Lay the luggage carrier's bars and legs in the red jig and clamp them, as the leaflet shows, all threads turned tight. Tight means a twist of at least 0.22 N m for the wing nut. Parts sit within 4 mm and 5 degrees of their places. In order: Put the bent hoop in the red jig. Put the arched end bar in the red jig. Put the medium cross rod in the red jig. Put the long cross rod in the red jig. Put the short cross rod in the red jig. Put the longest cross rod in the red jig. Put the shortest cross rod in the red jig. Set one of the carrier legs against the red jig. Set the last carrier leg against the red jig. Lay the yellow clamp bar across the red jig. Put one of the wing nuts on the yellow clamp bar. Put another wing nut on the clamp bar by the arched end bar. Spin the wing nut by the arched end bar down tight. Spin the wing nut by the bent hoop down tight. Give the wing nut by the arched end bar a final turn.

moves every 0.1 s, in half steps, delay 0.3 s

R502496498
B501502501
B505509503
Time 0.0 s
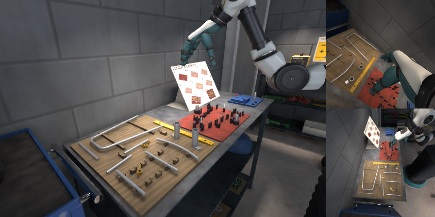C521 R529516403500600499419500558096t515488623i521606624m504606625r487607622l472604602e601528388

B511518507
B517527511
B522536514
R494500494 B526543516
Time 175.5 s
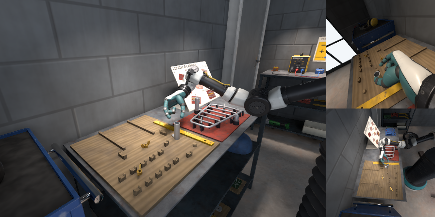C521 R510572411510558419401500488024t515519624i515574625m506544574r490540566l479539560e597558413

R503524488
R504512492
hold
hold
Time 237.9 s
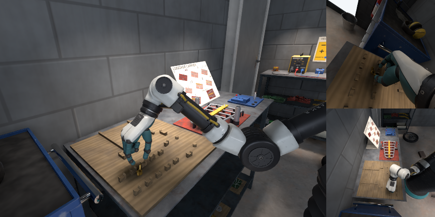C521 R478582355501600499419501441016t515525624i515568626m506543574r490540566l479539559e561568346

hold
R502516498
R504532498500498502500
R504542498
R502538498
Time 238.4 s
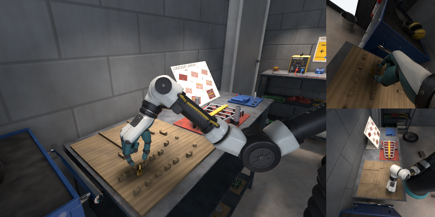C521 R477581355501600500419500441016t515525624i515568626m506543574r490540566l479539559e560568346

R502530498
R502522498
R502510498
hold
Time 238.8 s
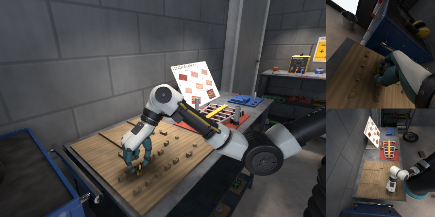C521 R477589355500600500420500440016t515525624i515568626m506543574r490540566l479539559e563571345

hold
Rt500506500i500495500
hold
Ri500494500
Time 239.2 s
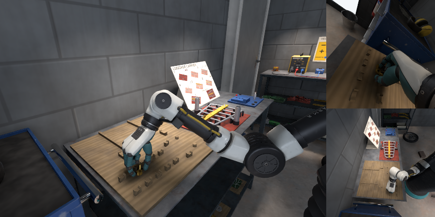C521 R478592355500600500420500440015t515525624i515568626m506543574r490540566l479539559e564572345

Rt500505500i500493500
Rt500504500i501493500
Rt500505500i501492499
Rt500501499i501495498
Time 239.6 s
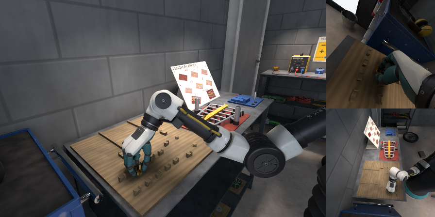C521 R477592355499600500420499440008t515531625i515565626m506543574r490540566l479539559e564572345

Rt500505498i501491497m500500499r500500499l500500499
Rt500508497i501490497m500500497r500500497l501500497
Rt501509498
Ri501492498m500500497r500500497
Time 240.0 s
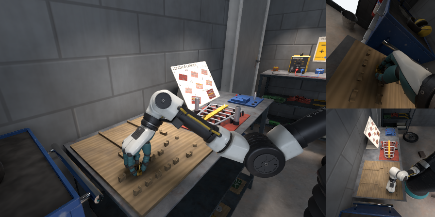C521 R477592355499600500420499440005t515532625i516562626m506543574r490540566l479539559e564572345

Rt501508498m500500497r500500497l500500498
hold
Rm500500497r500500497l500500498
R502496498
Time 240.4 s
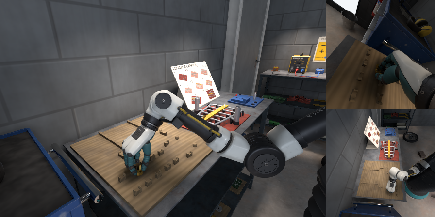C521 R477592355499600500420499440005t515533624i515561626m506544571r490540563l479539557e564572345

R502490498t501507498m500500497r500501498l500501498
R502480498
R502466498t501505498i501494498m500501498
R502448498t501505499i501495499r499501500l500501500
R502430498m500500501l500500501
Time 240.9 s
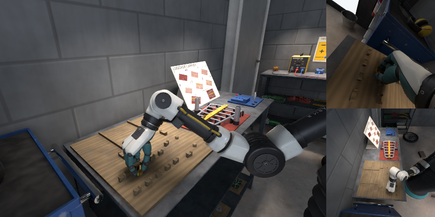C521 R478592355500600500420500440005t515533624i515561626m506544568r491540560l479539554e564572345

R502434498t500506499r500500501
Rm500499502r500500501
R502488496
hold
